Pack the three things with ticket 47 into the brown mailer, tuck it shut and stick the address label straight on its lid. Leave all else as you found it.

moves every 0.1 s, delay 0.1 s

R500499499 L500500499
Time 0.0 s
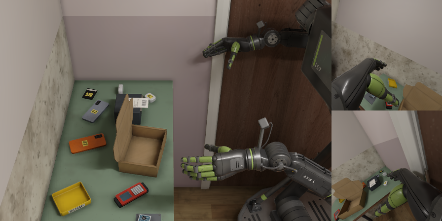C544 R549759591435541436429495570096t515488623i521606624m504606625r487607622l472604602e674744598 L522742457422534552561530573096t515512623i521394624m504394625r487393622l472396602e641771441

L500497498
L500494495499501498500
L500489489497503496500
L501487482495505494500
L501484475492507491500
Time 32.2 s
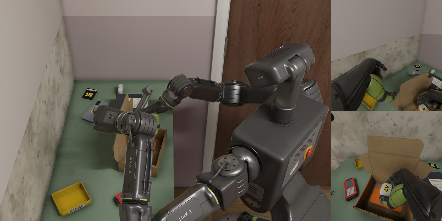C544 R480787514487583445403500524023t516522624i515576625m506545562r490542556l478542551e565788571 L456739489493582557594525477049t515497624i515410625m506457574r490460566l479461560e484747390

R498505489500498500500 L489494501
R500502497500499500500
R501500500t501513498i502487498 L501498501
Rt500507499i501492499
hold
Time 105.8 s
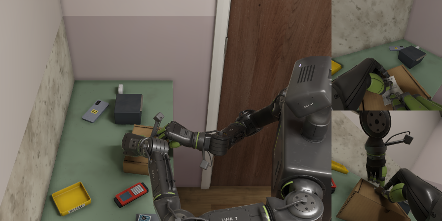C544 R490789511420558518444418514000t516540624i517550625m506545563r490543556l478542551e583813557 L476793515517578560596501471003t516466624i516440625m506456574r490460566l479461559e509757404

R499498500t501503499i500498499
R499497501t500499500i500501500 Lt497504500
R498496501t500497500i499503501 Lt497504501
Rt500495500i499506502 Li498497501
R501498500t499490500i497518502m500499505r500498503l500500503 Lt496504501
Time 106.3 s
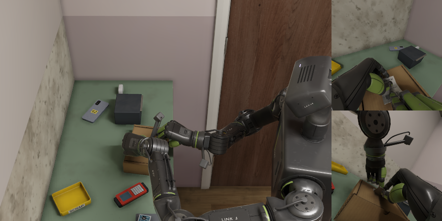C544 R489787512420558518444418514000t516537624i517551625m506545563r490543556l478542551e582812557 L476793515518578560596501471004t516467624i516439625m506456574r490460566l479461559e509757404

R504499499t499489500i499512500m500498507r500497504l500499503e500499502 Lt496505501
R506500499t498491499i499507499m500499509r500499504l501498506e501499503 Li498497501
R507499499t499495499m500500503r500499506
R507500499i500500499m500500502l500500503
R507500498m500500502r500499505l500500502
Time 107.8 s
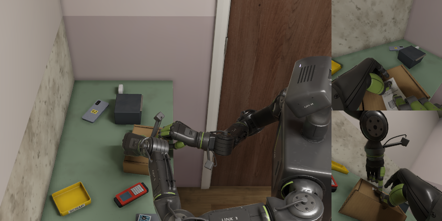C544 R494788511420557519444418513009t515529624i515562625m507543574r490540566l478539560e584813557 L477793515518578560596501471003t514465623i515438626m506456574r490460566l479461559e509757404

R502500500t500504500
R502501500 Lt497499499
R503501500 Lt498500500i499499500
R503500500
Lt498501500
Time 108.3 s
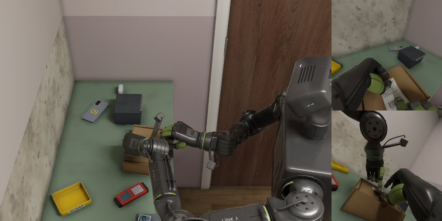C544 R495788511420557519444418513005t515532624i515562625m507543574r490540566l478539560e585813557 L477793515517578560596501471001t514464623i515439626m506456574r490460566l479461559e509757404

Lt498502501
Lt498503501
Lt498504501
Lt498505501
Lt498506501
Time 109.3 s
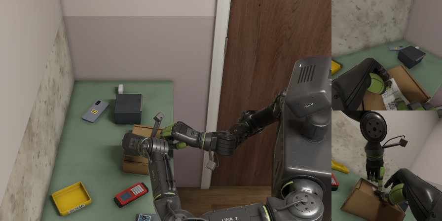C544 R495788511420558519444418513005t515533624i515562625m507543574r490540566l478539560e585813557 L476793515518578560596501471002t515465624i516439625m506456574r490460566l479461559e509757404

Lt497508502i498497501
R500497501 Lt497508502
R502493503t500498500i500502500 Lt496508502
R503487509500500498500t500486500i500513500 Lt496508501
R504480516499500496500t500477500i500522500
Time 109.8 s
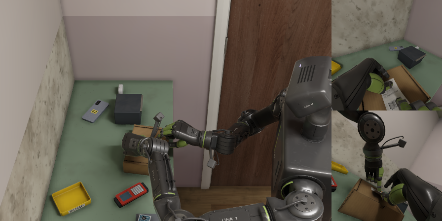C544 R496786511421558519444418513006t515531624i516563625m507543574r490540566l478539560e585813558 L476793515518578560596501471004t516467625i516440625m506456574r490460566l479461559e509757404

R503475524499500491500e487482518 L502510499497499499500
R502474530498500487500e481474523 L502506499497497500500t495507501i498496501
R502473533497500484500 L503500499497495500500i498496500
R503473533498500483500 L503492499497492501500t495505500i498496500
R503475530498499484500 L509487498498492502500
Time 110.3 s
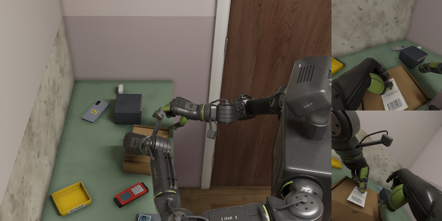C544 R498774527435574516428433517039t515510624i515584625m507543574r490540566l478539560e577803567 L477792515514580559597500476010t514471625i515437626m506456574r490460566l479461559e509757405

R503479525498499487500 L518488496499495502500t500499499i499500500
R503484518498500490500 L524495495t503495499i500502500
R502489511499500494500 L524501495t503495500e500498497
R501494505500500497500 L517506496e500500498
Re500495502 L508509498t501498500e501506499
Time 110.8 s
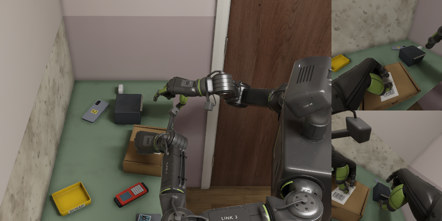C544 R499766537450585513417448518039t515509624i515584625m507543574r490540566l478539560e571791574 L486790513508581558598502483007t514469625i515438626m506456574r490460566l479461559e509755404

R500498499 L503511499e501508500
L501508499500500500500
L501506499
hold
hold
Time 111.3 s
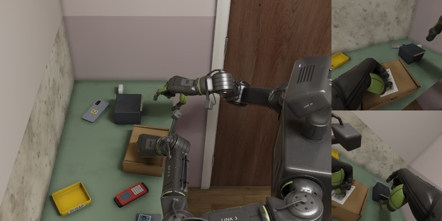C544 R499765537450585514416448518039t515509624i515584625m507543574r490540566l478539560e571790574 L487793513508580559598503483006t515468624i515438626m506456574r490460566l479461559e509757404

hold
hold
R501499499
hold
R501499499
Li500501499
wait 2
L501502499t498500500
L501496499t498496499i500503499
L500487498t499499499i500499500
L500475495t499510501i499489501
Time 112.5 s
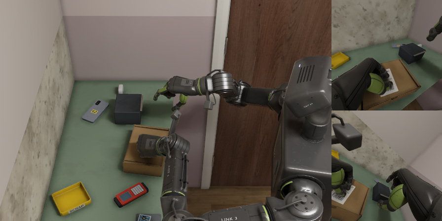C544 R499765537450586514416448518039t515509624i515584625m507543574r490540566l478539560e571790574 L487793513509581558598502483004t515467624i516440625m506456574r490460566l479461559e509757404

L499468486t500522501i499478501
L497467475t500523501i499479501e502479478
L495469467i500486500
L494470464
L495471466
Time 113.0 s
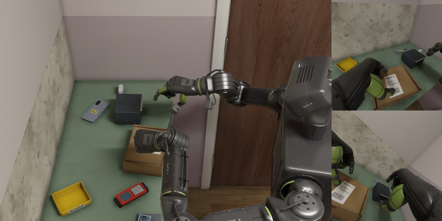C544 R499765537450585514416448518039t515509624i515584625m507543574r490540566l478539560e570790574 L486778504508581558598502483037t515488625i515417626m506456574r490460566l479461559e510748395

L495473469
L497479476
L498486484
L499493492
L500497497
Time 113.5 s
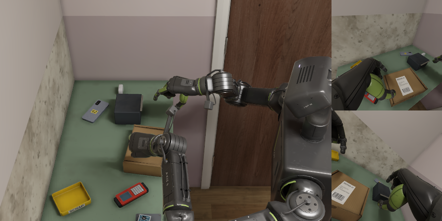C544 R499765537450585514416448518039t515509624i515584625m507543574r490540566l478539560e571790574 L483766490509581558598502483040t515491625i515415626m506456574r490460566l479461559e514743382

hold
hold
L502501502t500494500i500506500
L503505506t500489500i500511500
L505509511i500511500e496502510
L506512515t500490500i500512500e495503514
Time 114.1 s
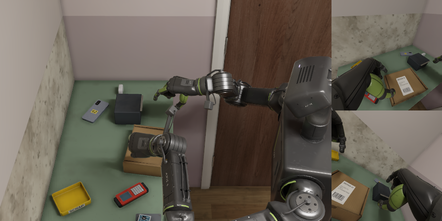C544 R499765537450585514416448518039t515509624i515584625m507543574r490540566l478539560e570790574 L483767490509581558598502482032t515486625i515421626m506456574r490460566l479461559e513744383

L507515518t500490500i500513500e494506517
Re499501499 L508520520t500490500i500509500e494509519
R501498499500500500500 L508519523t500495499i500507499
L508522523500499500500t500494499
L507520521t500497499i500505499
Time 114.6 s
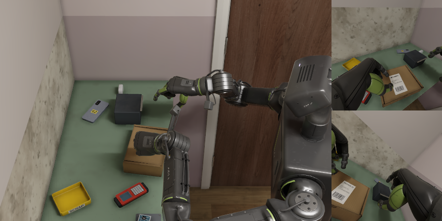C544 R500765537450586514416448518039t515509624i515584625m507543574r490540566l478539560e571790574 L487776500509581558598502482010t515472625i515437626m506457574r490460566l479461559e510747392

L507522518t501492498i502509498m500500498r500500498l500500499
L505522513t500499500i500501500m499500500r499500500l500500501
L503520509t501492498i501506498m500500498r500500499l500500499
L502517506t500501500i500498500m500500501r500500501l500500501e500509507
L502514504t499502501i499495501r500500501e500506505
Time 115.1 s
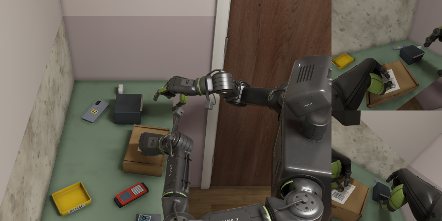C544 R499765537450586514416448518039t515509624i515584625m507543574r490540566l478539560e571790574 L489788510508581558599502483001t515466623i516443624m506457573r490460565l478461559e509755400

L502510502
L501509500
L500506499
L501507498
hold
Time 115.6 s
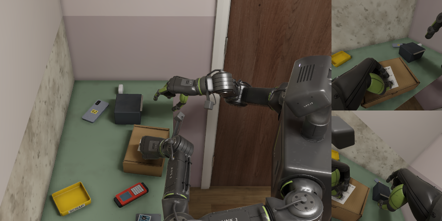C544 R500765537450586514416448518039t515509624i515584625m507543574r490540566l478539560e571790574 L490793511508581559599502483005t516467624i516439625m506456574r490460566l478461560e509757402

R500500500
hold
hold
L500501499t498502501
L500495499t497509501i498493501
L500484497t497523499i498478500
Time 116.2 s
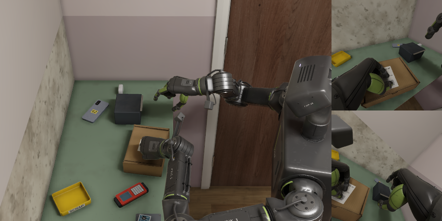C544 R500765537450586514416448518039t515509624i515584625m507543574r490540566l478539560e571790574 L490793511508580559599502483004t516467624i516439625m506456574r490460566l478461560e509758402

L500472493t498527499i499476500
L498467482t501516499i501484499e501479483
L497467473t502505500i501495500e503477475
L495467468
L495469467
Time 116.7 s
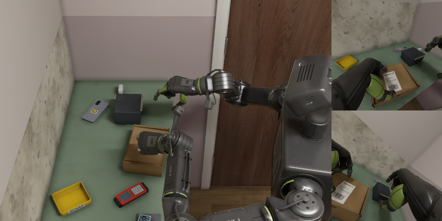C544 R500765537450586513416448518039t515509624i515584625m507543574r490540566l478539560e571790574 L488781504508581558599502484041t515492624i515415625m506456574r490460566l478461560e510749395

L495470469
L496475473
L498482481
L499488488
L500494494
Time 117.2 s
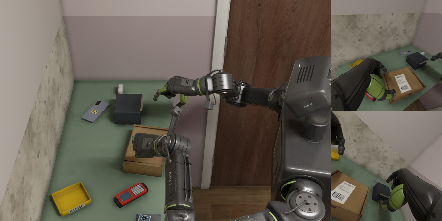C544 R500765537450586514416448518039t515509624i515584625m507543574r490540566l478539560e571790574 L486767490508581559599502483040t515491624i515416626m506456574r490460566l478461560e514743382

hold
hold
hold
hold
hold
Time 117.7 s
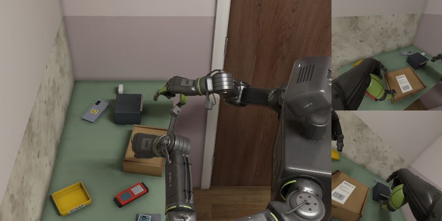C544 R499765537450586514416448518039t515509624i515584625m507543574r490540566l478539560e571790574 L486766488508581558599502483040t515491624i515416626m506456574r490460566l478461560e514742381

hold
hold
hold
hold
hold
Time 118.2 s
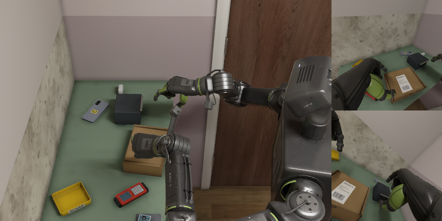C544 R500765537450586514416448518039t515509624i515584625m507543574r490540566l478539560e571790574 L486766488508581558599502483040t515491624i515416626m506456574r490460566l478461560e514742381

done
